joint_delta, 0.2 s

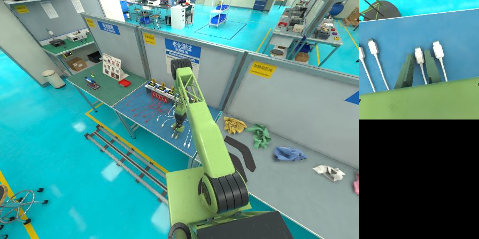R joints -4 76 111 -135 -25 -10, 626 108 5, -42 26 -87, 53 85 0, 26. Torso joints 973. Base. Head -10 52. Camera 14 182 1088, 61 -11 -79, -17 -99 0

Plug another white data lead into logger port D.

R500501500502501498500 B500500500
